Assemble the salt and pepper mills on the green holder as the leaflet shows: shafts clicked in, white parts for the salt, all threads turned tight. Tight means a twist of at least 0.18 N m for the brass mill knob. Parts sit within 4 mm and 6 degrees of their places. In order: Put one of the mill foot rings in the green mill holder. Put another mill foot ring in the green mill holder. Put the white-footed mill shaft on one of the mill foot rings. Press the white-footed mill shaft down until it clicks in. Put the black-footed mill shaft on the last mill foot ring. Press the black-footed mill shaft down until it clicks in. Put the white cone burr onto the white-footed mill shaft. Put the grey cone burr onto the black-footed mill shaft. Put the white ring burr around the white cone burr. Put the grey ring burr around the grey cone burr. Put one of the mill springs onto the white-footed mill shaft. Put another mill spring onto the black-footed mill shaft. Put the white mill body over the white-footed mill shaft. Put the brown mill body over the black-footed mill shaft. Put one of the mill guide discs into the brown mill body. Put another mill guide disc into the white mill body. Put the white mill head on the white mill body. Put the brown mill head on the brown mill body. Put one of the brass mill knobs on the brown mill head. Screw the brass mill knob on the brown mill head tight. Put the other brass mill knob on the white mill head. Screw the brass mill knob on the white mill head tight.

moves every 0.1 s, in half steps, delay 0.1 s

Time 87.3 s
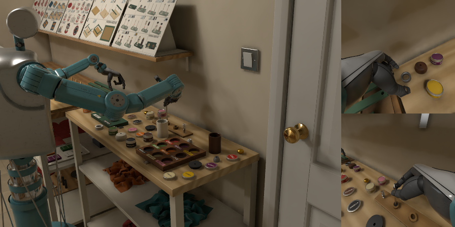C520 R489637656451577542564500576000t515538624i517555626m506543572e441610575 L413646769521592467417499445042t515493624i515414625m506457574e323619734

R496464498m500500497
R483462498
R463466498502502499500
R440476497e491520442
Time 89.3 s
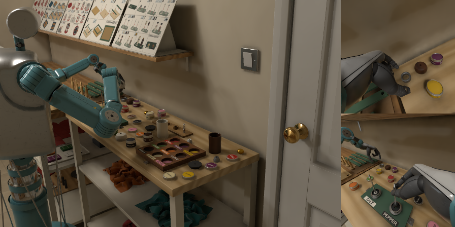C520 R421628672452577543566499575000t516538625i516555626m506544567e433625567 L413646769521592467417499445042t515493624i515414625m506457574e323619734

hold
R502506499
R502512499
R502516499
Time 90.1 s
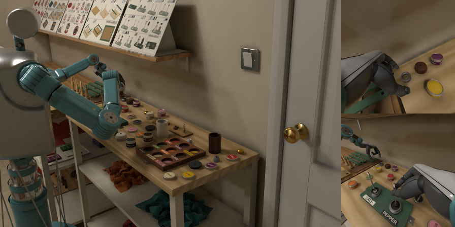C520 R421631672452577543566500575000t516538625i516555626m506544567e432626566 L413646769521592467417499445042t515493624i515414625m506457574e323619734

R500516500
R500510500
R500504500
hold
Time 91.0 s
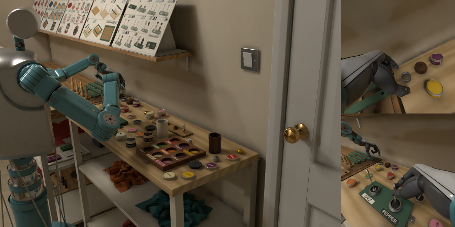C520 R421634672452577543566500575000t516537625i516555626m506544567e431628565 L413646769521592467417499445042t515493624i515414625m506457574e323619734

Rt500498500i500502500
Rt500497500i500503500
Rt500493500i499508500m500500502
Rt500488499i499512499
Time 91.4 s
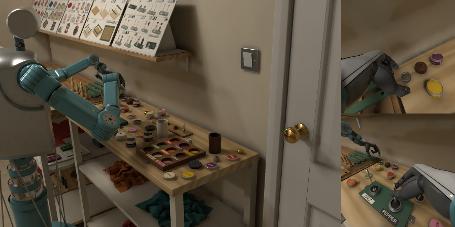C520 R421634672452577543566500575002t516534625i516558626m506544567e431628565 L413646769521592467417499445042t515493624i515414625m506457574e323619734

R502502499495502494500t500489499i499512499m500500502
R503504500491502484500m500500502
R504506502486502478500m500500502
R507508502484502472500m500500502
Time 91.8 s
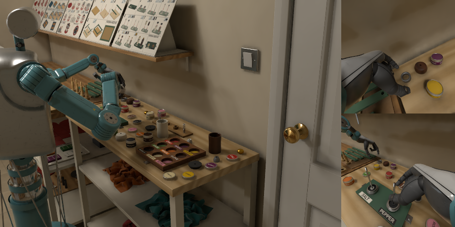C520 R422635671458582540567498574019t516523624i515570625m506544570e431627566 L413646769521592467417499445042t515493624i515414625m506457574e323619734

R507508502481504469500m500500502
R504510502479504466500m500500502
R502510503479504466500m500500502
R504510505481504464500
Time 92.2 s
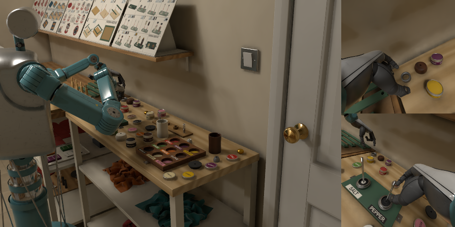C520 R424638671479594528568493573020t516522624i515571625m506544572e433624573 L413646769521592467417499445042t515493624i515414625m506457574e323619734

R502512506481504464500m500500501
R501514504479504466500m500499501
R501514504480504467500e501482544
R500516507480504467500
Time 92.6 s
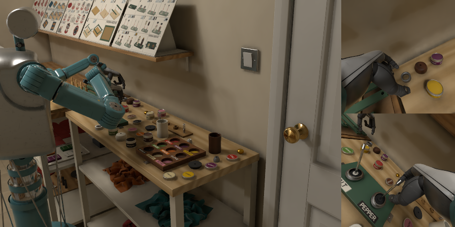C520 R425641672504599515567486573020t516522624i515571625m506544574e434622582 L413646769521592467417499445042t515493624i515414625m506457574e323619734

R500516507480504467500
R499518506483502470500
R500526503488502481500
R500532500494502489500
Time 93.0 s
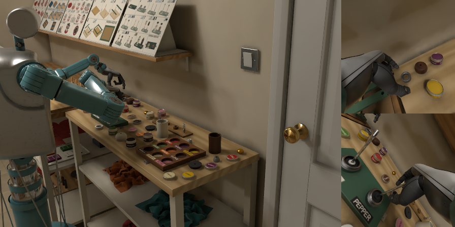C520 R426644673527596502565481573020t516522624i515571625m507543574e433619591 L413646769521592467417499445042t515493624i515414625m506457574e323619734

R500530500
R500524500
R500522500
R500524500
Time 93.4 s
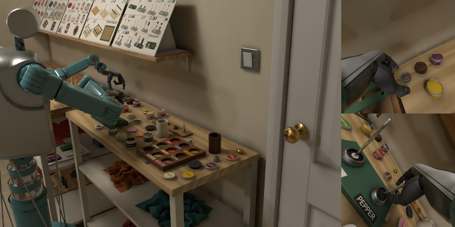C520 R426649673530595500565479573020t516522624i515571625m507543574e432622592 L413646769521592467417499445042t515493624i515414625m506457574e323619734

R499530498
R500534497
R502534496496500501500
hold
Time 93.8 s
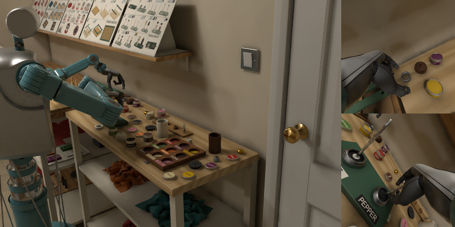C520 R426650673529596502565479573020t516522624i515571625m507543574e431622591 L413646768521592467417500445042t515493624i515414625m506457574e323619734

hold
hold
R501510494t500496500i500504500e503496500
R501486494e508486507
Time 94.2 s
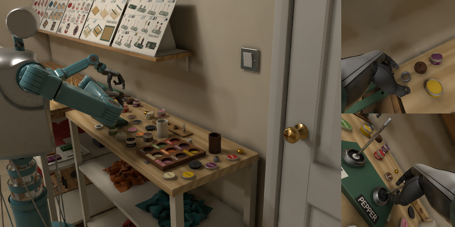C520 R426650673528596501565480573020t516522624i515571625m507543574e431622591 L413646768521592467417500445042t515493624i515414625m506457574e323619734

R502460499e510480513
R502440499e511474514
R501448494
R504466485500504500500
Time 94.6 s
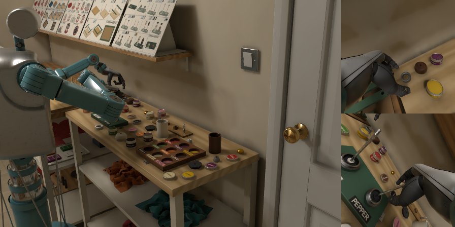C520 R426641672529596500565480573025t515519624i515575625m506543574e433619593 L413646769521592467417500445042t515493624i515414625m506457574e323619734

R510478467502508503500
R516484448504514505500
R525488426504520509500
R535488413507526512500
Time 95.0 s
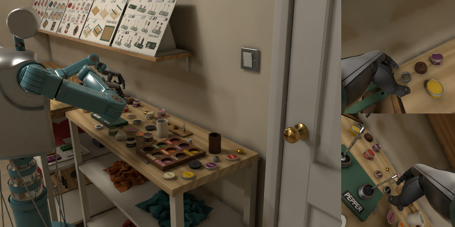C520 R428637664526597500571481568026t515519624i515575625m506543574e435617590 L413646769521592467417499445042t515493624i515414625m506457574e323619734

R544490409508530514500e513500418
R550492410508534514500e509496416
R553494415508534514500e503496418
R556496422510534513500e498496418
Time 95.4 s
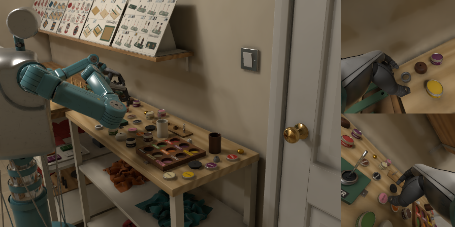C520 R438635645516599501586485549026t515519624i515575625m506543574e437618573 L413646769521592467417500445042t515493624i515414625m506457574e323619734

R560500430511534512500e495494424
R562502436512534509500e491492429
R565504443513534508500e489490436
R567506447514534509500
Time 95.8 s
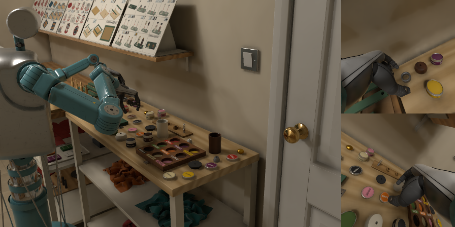C520 R450635631509599507596490526026t515519624i515575625m506543574e436617556 L413646769521592467417499445042t515493624i515414625m506457574e323619734

R571510451514534509500
R571512454515534506500
R573512457515534504500
R575514460515534504500
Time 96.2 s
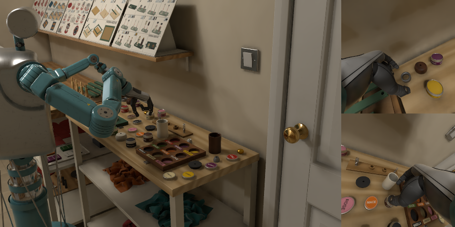C520 R465637621506599516600494500026t515519624i515575625m506543574e434615545 L413646769521592467417499445042t515493624i515414625m506457574e323619734

R577518462515532504500
R578518464517532502500
R579520462517534502500e496498488
R583522460517534500500
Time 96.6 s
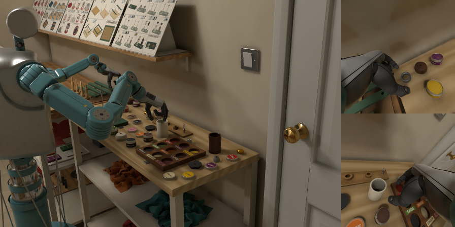C520 R482640614508596526597499476026t515519624i515575625m506543574e431615540 L413646769521592467417499445042t515493624i515414625m506457574e323619734

R586526458516534498500
R586532455516534498500
R582534456515530496500
R570536460512524496500
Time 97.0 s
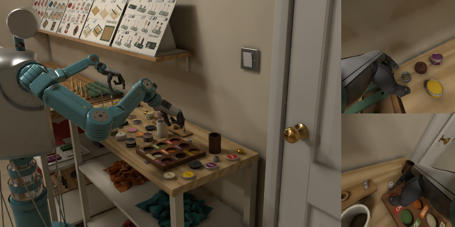C520 R500646605515593535588503453026t515519624i515575625m506543574e431616540 L413646769521592467417499445042t515493624i515414625m506457574e323619734

R552538473508518497500
R533536487506512498500
R516522498503506498500
hold
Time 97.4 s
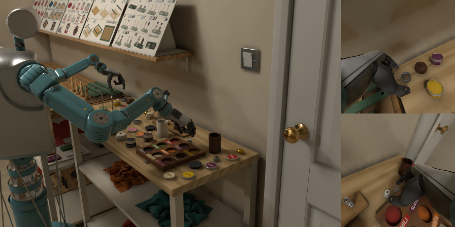C520 R510653600521590538582505443026t515519624i515575625m506543574e430618542 L413646769521592467417499445042t515493624i515414625m506457574e323619734

R500500500
hold
hold
R504514505t500505500i500496500
R508528511
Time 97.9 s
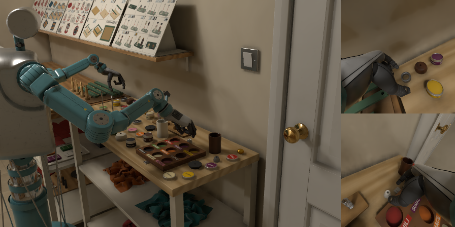C520 R511654600521590538582505443025t515519624i515575625m506543574e430619542 L413646769521592467417499445042t515493624i515414625m506457574e323619734

R509536516i500496500
R508536514t500501500i500499500e502508519
R506530511t500503500i500497500m500500498e501506514
R504522509t500499500i500501500m500501500e501506512
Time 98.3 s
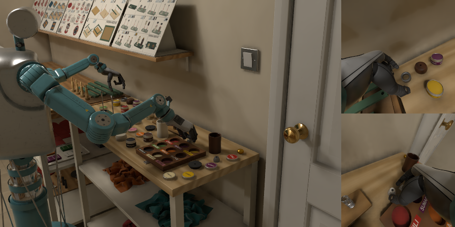C520 R512661603521590538582505443019t516523624i515571625m506543574e430621546 L413646769521592467417500445042t515493624i515414625m506457574e323619734

R502512506t500503500i500496500m500500499
R501504502t499500500i500499500m500500501
Rt500502500i500498500
Rt500499500i500501500
Rt500499500
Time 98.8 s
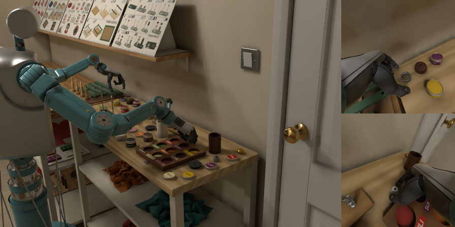C520 R513663604522590538582505443017t515525624i516569625m507543574e430622547 L413646769521592467417499445042t515493624i515414625m506457574e323619734

R500502500t500504500i500496500
Rt500504500i500497500
R500504500t500504500i500496500
Rt500504500i500496500
hold
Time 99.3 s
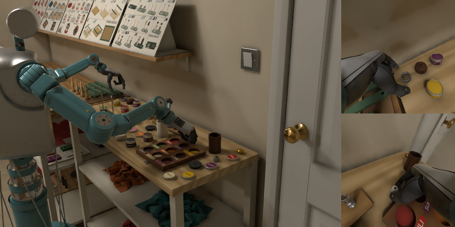C520 R513663604522590538582504443012t516528624i516567625m507543574e430622547 L413646769521592467417499445042t515493624i515414625m506457574e323619734

Rt500503500i500496500
Rt500502499i500497499
Rt500507498i501491498m500500498
Rt501513496i502486496m500500497
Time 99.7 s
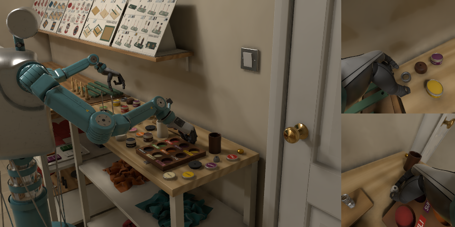C520 R513663604522590538582504443009t516530624i516565625m507543574e430622547 L413646769521592467417499445042t515493624i515414625m506457574e323619734

Rt501514496i502485496m500500497
R498494501t501515496m500500497
R500478503t501514496i501486495m500500497
R496456511t501512497i501488496m500500497
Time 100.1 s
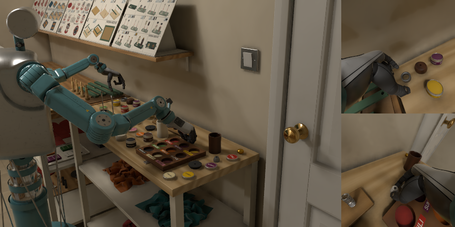C520 R513662604521590538582505443007t515531624i516564625m507543570e430622547 L413646769521592467417499445042t515493624i515414625m506457574e323619734

R488436524500496500500t501507498i500493498m500500497
R477428542500490500500t501506499i501495499m500500497
R460430560500482500500m500500497
R446438571500478500500
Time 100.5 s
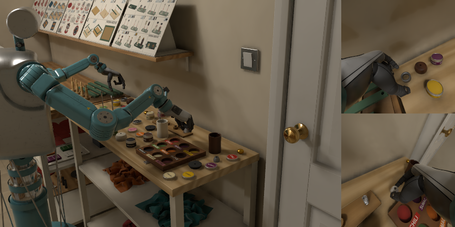C520 R509649611520590539585505447008t515531624i515564625m507544566e432619548 L413646769521592467417499445042t515493624i515414625m506457574e323619734

R437446575500474500500m500501498e512490516
R431454575500472500500e510492517
R428460574500470500500i501493498e508496521
R425466574501470502500i501494498e507500525
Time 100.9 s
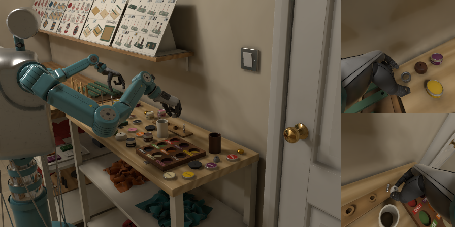C520 R495638626512590542593504464009t515531624i516564625m507544564e435618552 L413646769521592467417499445042t515493624i515414625m506457574e323619734

R423468574501468502500
R420470570501466502500
R417470570500466500500t502506498
R417474570500466500500
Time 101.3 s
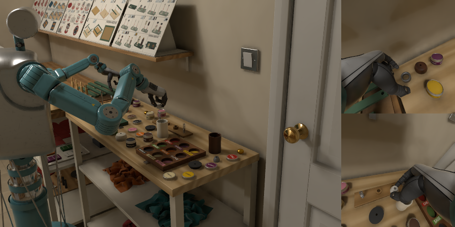C520 R478632641502590544599504487009t515530624i516564625m507545564e436618558 L413646769521592467417499445042t515493624i515414625m506457574e323619734

R415476570498466501500
R415476570501466502500e507496545
R415478567501466502500
R415480567500466500500
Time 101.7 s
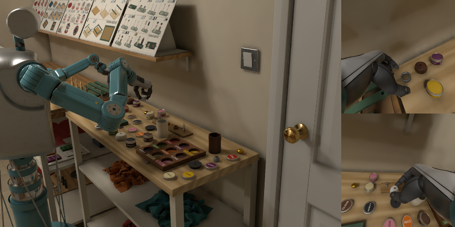C520 R459626656491590543599504511009t516530624i516564625m507545564e437618567 L413646769521592467417499445042t515493624i515414625m506457574e323619734

R413482568500466500500
R412482569501468502500
R412482566501470502500
R411486568500472500500t500507498e491492567
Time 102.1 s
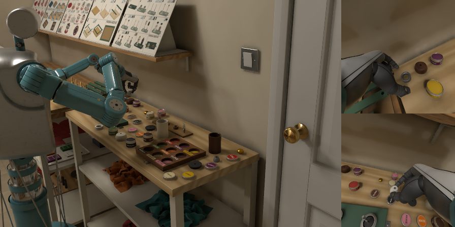C520 R440622670481590539594504534009t516530624i516564625m507545564e437618580 L413646769521592467417499445042t515493624i515414625m506457574e323619734

R411488568500474500500i500495499e489490568
R411492568500476500500t501508498i501493498e483492570
R409494566501478502500t502509498i501491498e485482569 L500500500
R414496562501486502500t501508498i501492498m500501499e493464560
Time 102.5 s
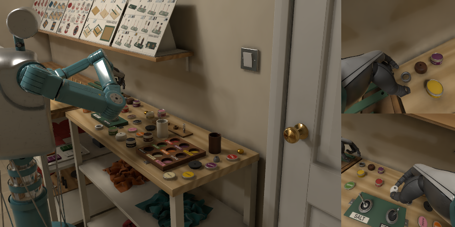C520 R421621684475590535586504551009t515531624i516564625m507545564e434616594 L413646769521592467417499445042t515493624i515414625m506457574e323619734

R422504556500494500500t501507498i501494498e492460556
R438512544500498500500t501508498i501492498e485478546
R457518533t501510497i501490497e483500530
R478516517t501508498i501492498
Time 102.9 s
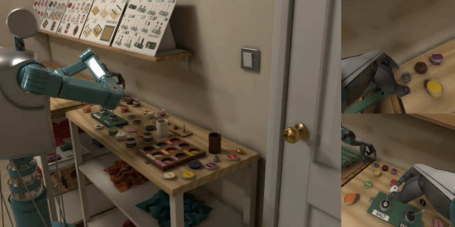C520 R406622695473590533583505555009t516531624i516564625m507545563e431610607 L413646769521592467417499445042t515493624i515414625m506457574e323619734

R492508506t501506499i501495499
R498502501
Rm500499501
hold
hold
